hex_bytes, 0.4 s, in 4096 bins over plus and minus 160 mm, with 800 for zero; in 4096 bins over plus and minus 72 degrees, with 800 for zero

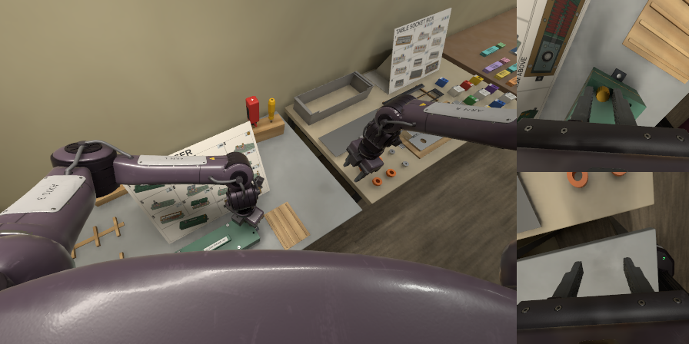R 339 647 372, 0 100 0, 37 0 -93, 58. L -42 693 208, 0 100 0, 82 0 -57, 27. Base. Head 0 60. Camera 769, 0 87 49, 100 0 0

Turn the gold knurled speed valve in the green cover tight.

8008008008008008007958027FE7F87FF7FD7B5FF3800800800800800
